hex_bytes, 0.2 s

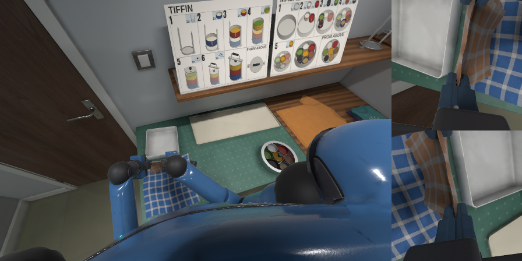R -128 666 267, -27 86 44, -12 -48 87, 4. L -235 667 252, 8 87 48, 12 47 -87, 3. Base. Camera 821, 0 83 56, 100 0 0

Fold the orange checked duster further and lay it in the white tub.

7AD91E9438058127E8ED37AE6F293B7FE7F57E7FD3800800800
